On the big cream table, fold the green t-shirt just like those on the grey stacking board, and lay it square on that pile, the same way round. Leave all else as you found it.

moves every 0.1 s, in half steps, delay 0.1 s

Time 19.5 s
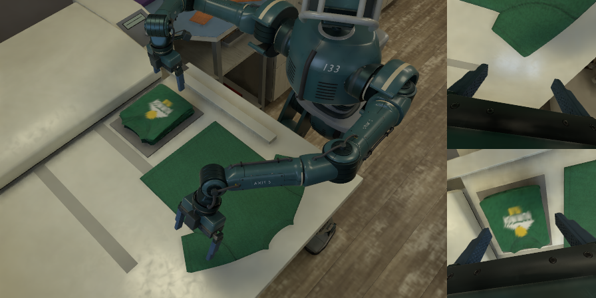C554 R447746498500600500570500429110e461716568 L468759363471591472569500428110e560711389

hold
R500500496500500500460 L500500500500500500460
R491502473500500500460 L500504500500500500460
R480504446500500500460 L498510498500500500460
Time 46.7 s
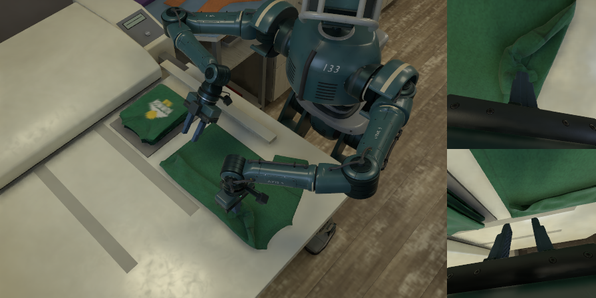C554 R463763453455578457569501428035e452724543 L496780397499600500428500431000e571716381

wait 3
L500496500
L500492500502500498500
L498490500502500496500
L498488500502500496500
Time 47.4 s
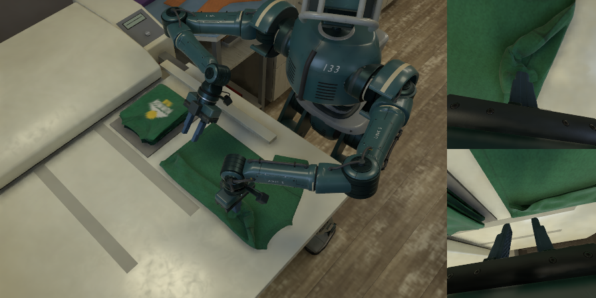C554 R463763453455578457569501428035e452724543 L497779397501600501428501431000e570715382

L498488500502500498500
L498490498504500498500
L498492498504500496500
L496492498504500496500
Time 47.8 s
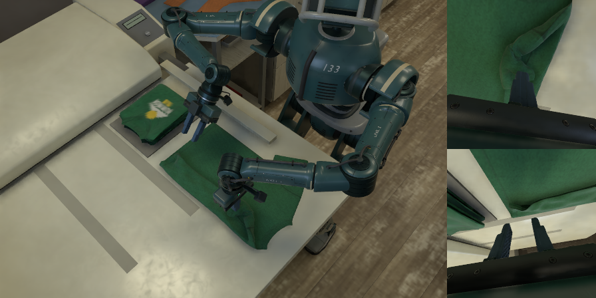C554 R463763453455578457569501428035e452724543 L496777397503600503428504431000e569715382

L496490496504500496500
L496490496
L496492496504500498500
L494492499504500496500
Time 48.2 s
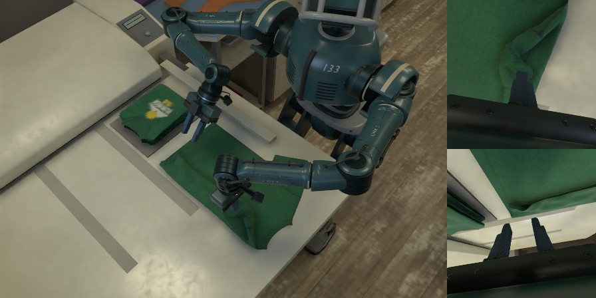C554 R463763453455578457569501428035e452724543 L495775396506600505428508431000e567714384

L494492497504500496500
L492494497504500498500
L491498495504500498500
L493498495504500496500
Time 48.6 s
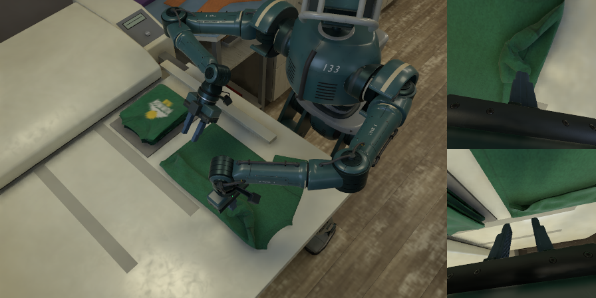C554 R463763453455578457569501428035e452724543 L493773396509599508428512431000e564715385

L491498495
L491498495502500498500
L491498495504500496500
L491496495
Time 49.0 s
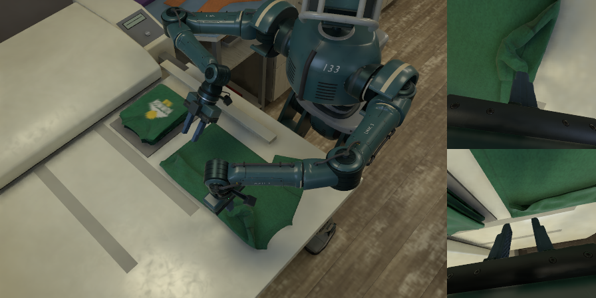C554 R463763453455578457569501428035e452724543 L492773395512599511429516432000e561715388

L491498495502500498500
L491502495502500498500
L491506495504500498500
L492506497
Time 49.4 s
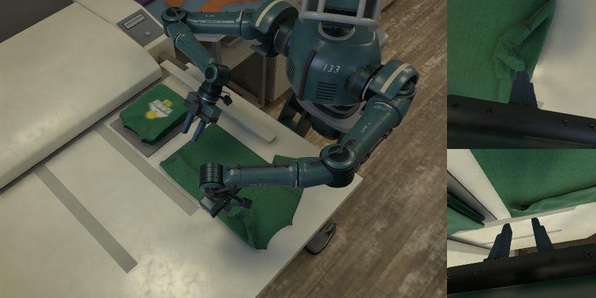C554 R463763453455578457569501428035e452724543 L490773394514598513429519432000e558716390

L491504495502500498500
L491504495502500498500
L491506495502500498500
L494506497502500498500
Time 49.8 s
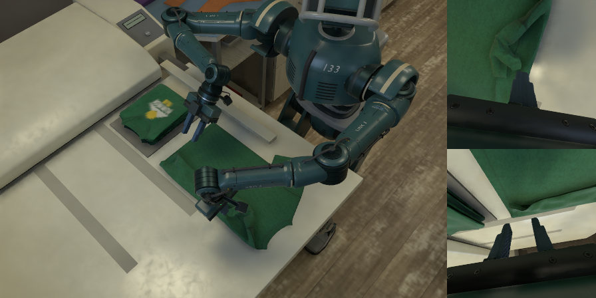C554 R463763453455578457569501428035e452724543 L488774392515598515429521432000e554718393

L496506498502500498500
L496510498
L498512498
L498510498500500498500
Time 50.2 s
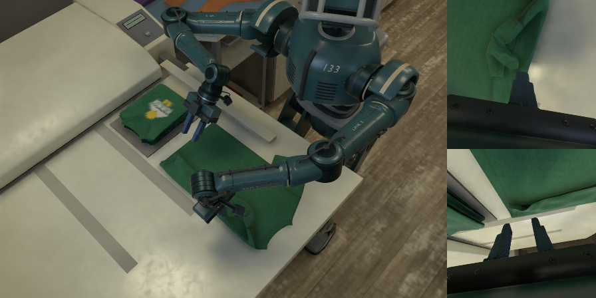C554 R463763453455578457569501428035e452724543 L487776392517597516430523433000e553719395

L498510498502500498500
L498512498
L498510498
L500510500
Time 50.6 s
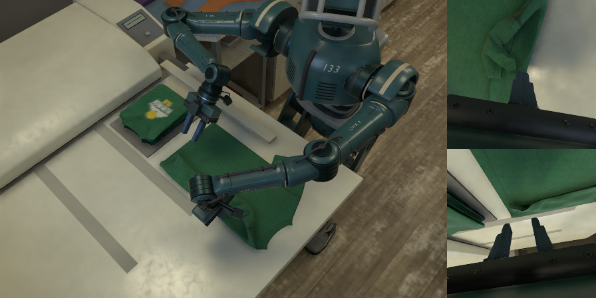C554 R463763453455578457569501428035e452724543 L486778392518597517430524433000e551721397

L502510502
L504512502
L504510502
L506508503
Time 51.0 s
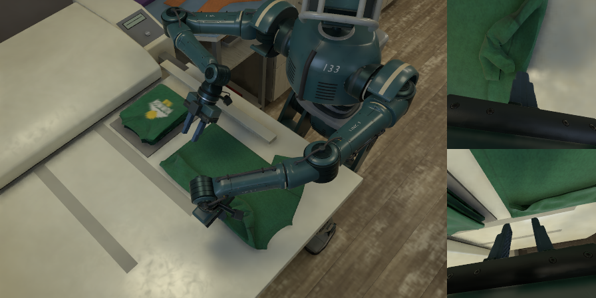C554 R463763453455578457569501428035e452724543 L487781392518597517430524433000e552722396

L509504505
L509502505
L509502505e511492489
L509502505
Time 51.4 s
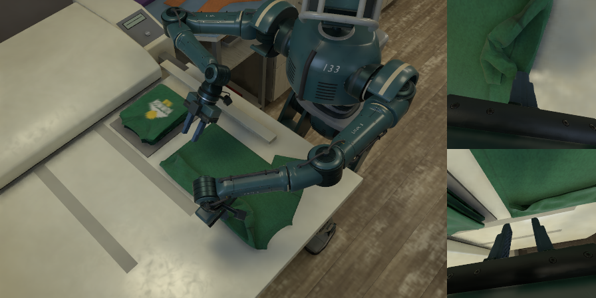C554 R463763453455578457569501428035e452723543 L489782393518597516430524433000e554721393

L511502505
L511504505
L509502505
L509502505498500502500
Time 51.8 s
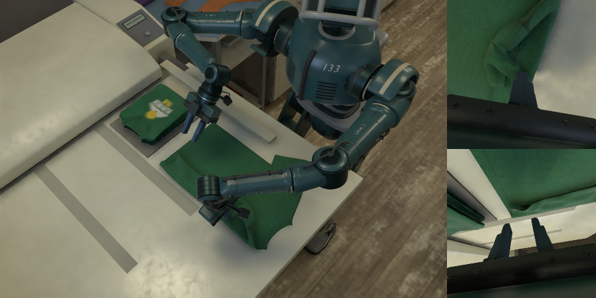C554 R463763453455578457569501428035e452723543 L491782394518597516430524433000e557721391

L511502505
L511500505
L509500505498500500500
L509500505498500502500
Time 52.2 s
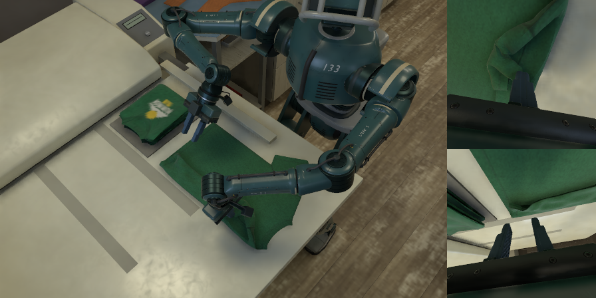C554 R463763453455578457569501428035e452723543 L493782395516597515430522433000e560721388

L510500503498500502500
R500500500 L510500503498500502500
L511502505498500502500
L511502505498500502500
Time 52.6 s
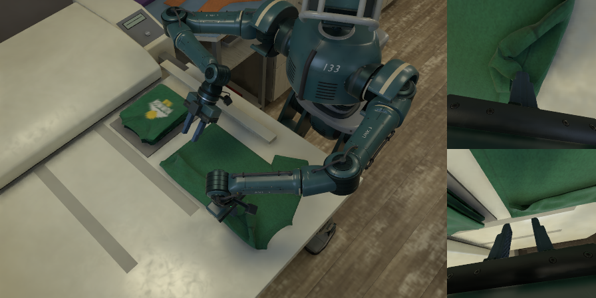C554 R463763453455578457569501428035e452723543 L495783396515598514429520432000e563720386

L508500503498500502500
L508500503496500502500
L508500503496500502500
L508500503496500502500
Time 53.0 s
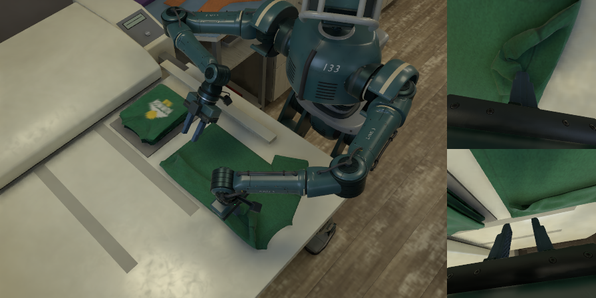C554 R463763453455578457569501428035e452723543 L497783397513599511429517432000e566720384

L510500503498500502500
L511500505498500504500
L509500505496500504500
L509500505496500502500
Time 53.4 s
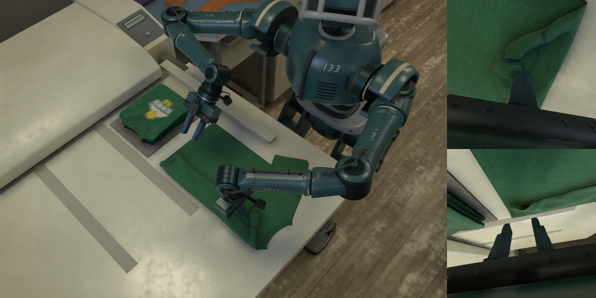C554 R463763453455578457569501428035e452723543 L499783398510599509428513432000e569719382

L511500505498500502500
L511500505498500502500
L509500505496500502500
L509500505496500502500e512490495
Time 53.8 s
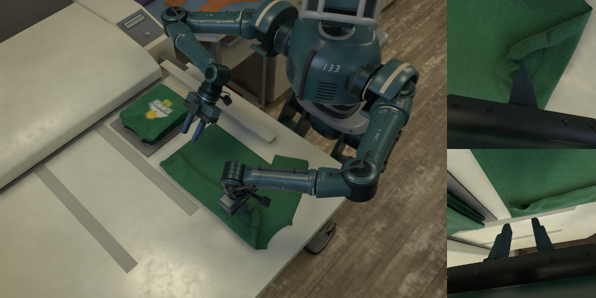C554 R463763453455578457569501428035e452723543 L501783399508599507428511431000e572718380

L509500505496500504500e510488495
L509500505
L509500505498500502500
L509500505496500502500
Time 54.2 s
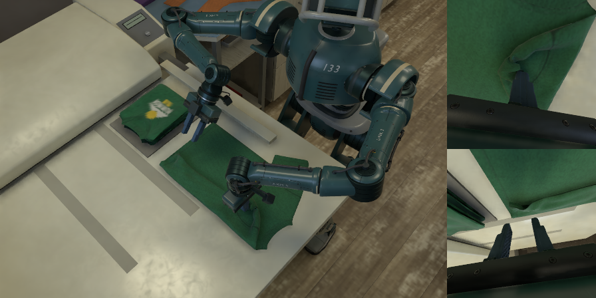C554 R463763453455578457569501428035e452724543 L503783400505600505428507431000e574717379

L509500505496500502500
L509500505498500504500
L509500505498500504500
L509500505496500502500
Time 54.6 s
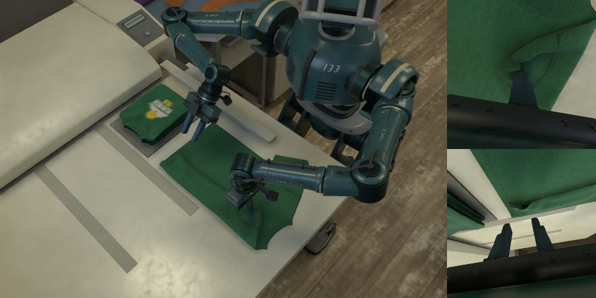C554 R463763453455578457569501428035e452724543 L505783401502600503428503431000e577716378

L509500505496500502500
L509500505496500502500
L508500503496500502500
L509500505498500504500
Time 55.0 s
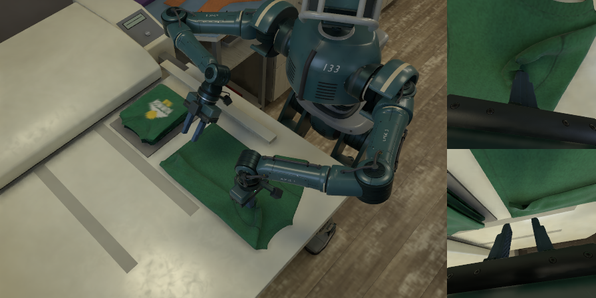C554 R463763453455578457569501428035e452724543 L507783402500600500428500431000e578715377

hold
hold
hold
hold
L502500502498500500500
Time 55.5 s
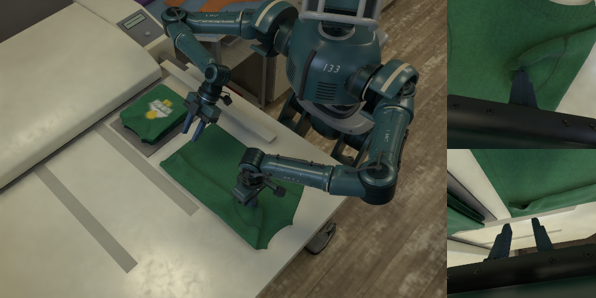C554 R463763453455578457569501428035e452724543 L508783403499600499428498431000e579715377

L511500505
L519502510496500502500
L521502512494498505500
L521500512
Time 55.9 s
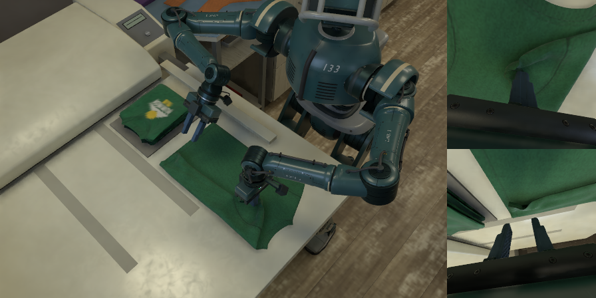C554 R463763453455578457569501428035e452724543 L511783404497600497428496431000e582715376

L523500512496500502500
L523500512496500504500
L521500512496500504500
L521500512496500502500
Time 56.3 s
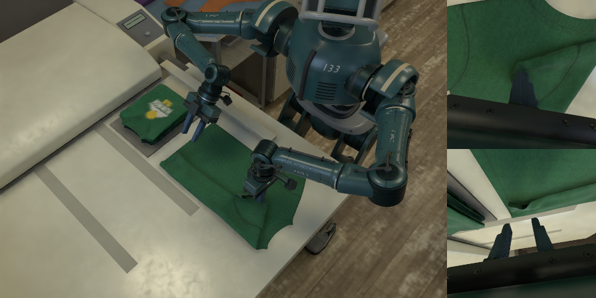C554 R463763453455578457569501428035e452724543 L516783407494600494428491431000e586714375

L522500514496500502500
L523500512496500504500e516492496
L523500512496500504500e516492496
L521500512494500505500e514492497
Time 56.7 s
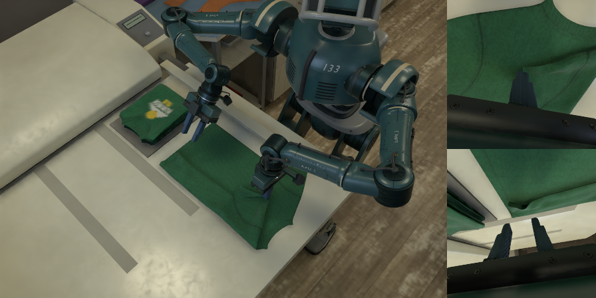C554 R463763453455578457569501428035e452723543 L521783410491599491429487431000e589713374

L522502514
L522500514496500502500
L521500512496500504500
L521498512496500504500
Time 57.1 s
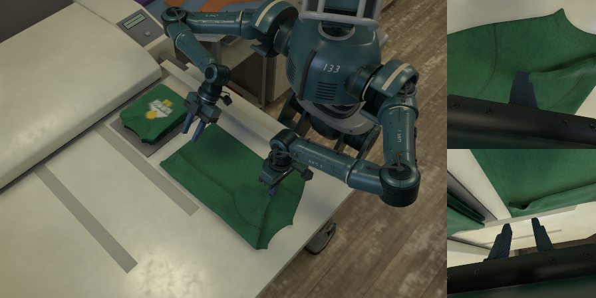C554 R463763453455578457569501428035e452724543 L526783413488599488429483431000e592712373

L522492514
L522484516
L520474516502500496500
L518466514505500493500
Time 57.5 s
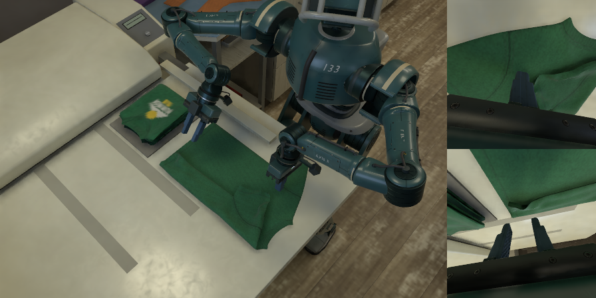C554 R463763453455578457569501428035e452724543 L531780416487598487429481432000e594711373

L516460514509502493500
L513460513509502491500
L507474507
hold
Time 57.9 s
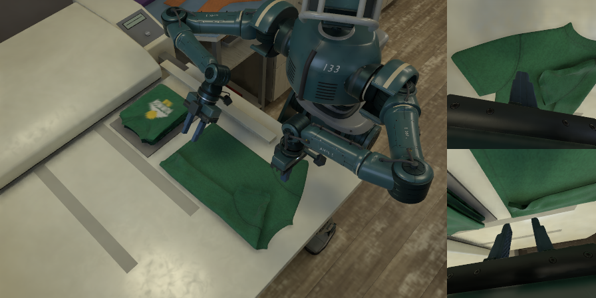C554 R463763453455578457569501428035e452724543 L534772418492599492428489431000e595707373

hold
hold
hold
R500502500e500494500 L500502500e498494500
Re500490500 Le496490500
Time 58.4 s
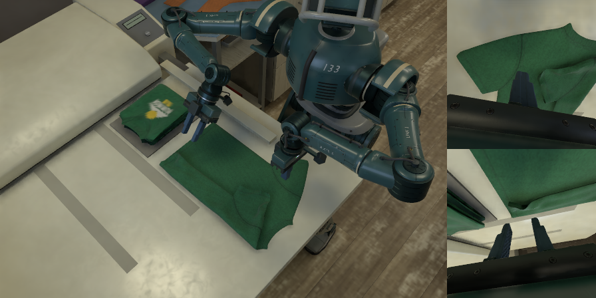C554 R463763453455578457569501428035e452723543 L534772418493599492428489431000e595707373

Re500488502 L500502500e494490501
Re500486502 Le494486501
Re500484502 Le494484499
Re500482502 Le494486499
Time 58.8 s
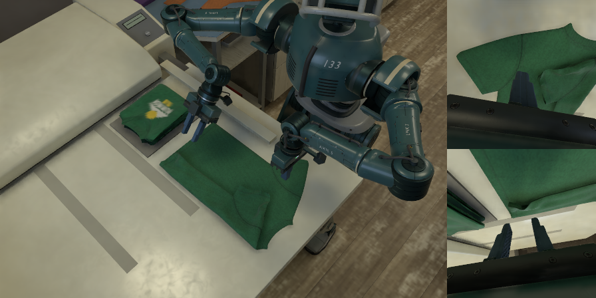C554 R463763453455578457569501428035e452720543 L534772418493599492428489431000e594704373

Re502478500 L500502500e494484499
Re502478500 L500502500500498500500e492480499
Re502478500 L500500500e492480499
R500500502e502478500 Le494482501
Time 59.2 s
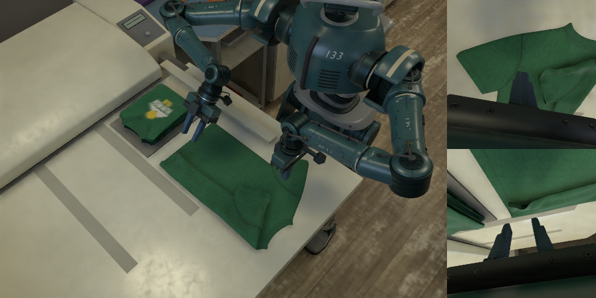C554 R463763453455578457569501428035e453715543 L534772419493599492429489431000e592700373

Re502478500 Le496484500
Re502480500 Le496484500
Re502480498 Le494484501
R502500502e502484498 Le496488500
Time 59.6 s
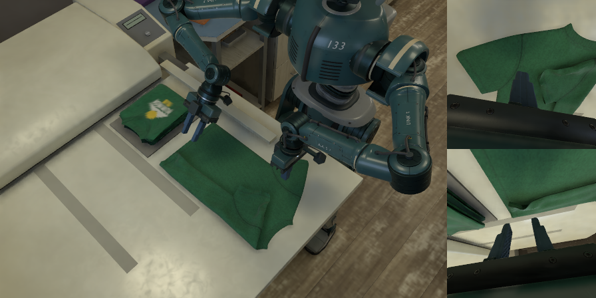C554 R463763453455578457569501428035e453710543 L534772418493599492429489431000e591696373

Re502488500 L500498500e498490500
Le498492500
hold
hold
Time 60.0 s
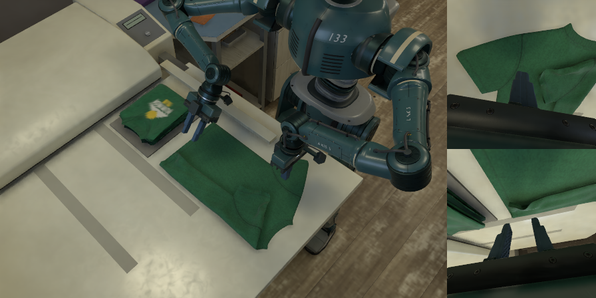C554 R463763453455578457569500428035e453709542 L534772419493599492428489431000e591694373

hold
hold
hold
hold
R502498504500506498493 L502500502500500500532
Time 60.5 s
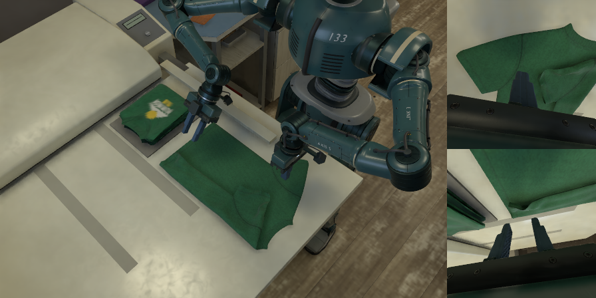C554 R463763453455578457569500428035e453709542 L534772419493599492429489431000e591694373

R507498509499512494500 L505502506
R511498513499516492500 L507502507502500498500
R512500515499518492500 L507502509
R510500515501520490500 L507502509
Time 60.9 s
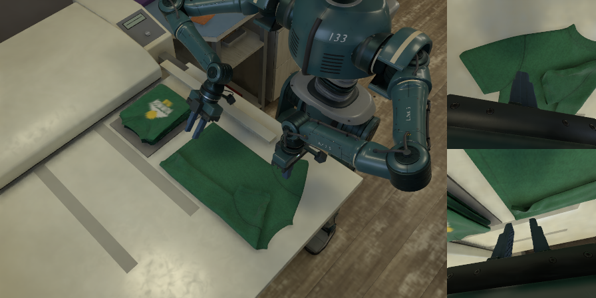C554 R465763455455581462561497420028e453709542 L535772420493600493428491431006e591695373

R510500515501522490500 L509504509
R512500517499524490500 L509504509502500498500
R514500517499524488500 L509502511
R512502519501524488500 L509502511
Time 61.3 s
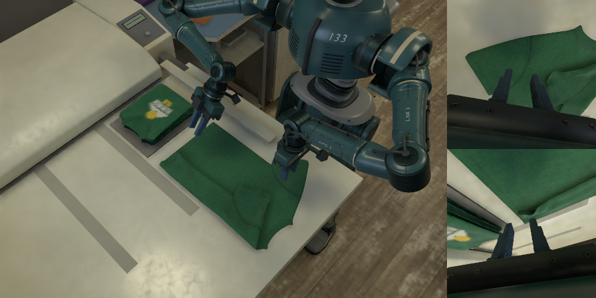C554 R467763459456584470545492411028e453710540 L537773422494600494428492431032e590696373

R512504519501526488500 L511504511
R514502519499528486500 L511504513502500498500
R514504519499528486500 L511504513
R512506519501528486500 L509504513
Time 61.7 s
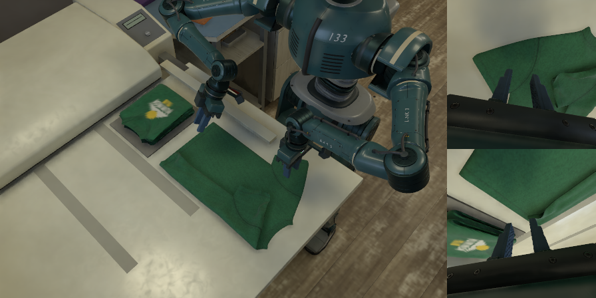C554 R470764463459589478524488404028e454712540 L539774425495600495428493431032e590697373

R512506521501530486500 L511504513502500498500
R512506519501530486500 L512504515
R512508519501530486500 L512504515
R512510519498530484500 L511504513502500498500
